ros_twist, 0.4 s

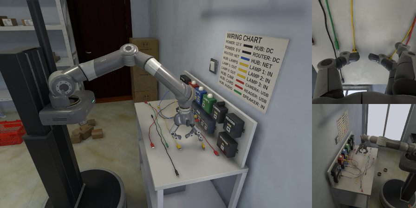R 695 -73 51, 3 0 -100, 98 17 3, 23, tips 0 -24 158, 30 95 176, 0 22 160, -30 94 177. Camera 507 -860 671, 4 89 -45, 100 -4 -1

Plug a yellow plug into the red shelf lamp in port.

twist: {linear: {x: 0.072, y: 0.010, z: -0.064}, angular: {x: -0.01, y: -0.01, z: 0.02}}
gripper: {position: 0.023}
thumb: {thumb_x: 0.000, thumb_y: 0.000, thumb_z: 0.000}
index: {index_x: 0.000, index_y: 0.000, index_z: 0.000}
middle: {middle_x: 0.000, middle_y: 0.000, middle_z: 0.000}
ring: {ring_x: 0.000, ring_y: 0.000, ring_z: 0.000}
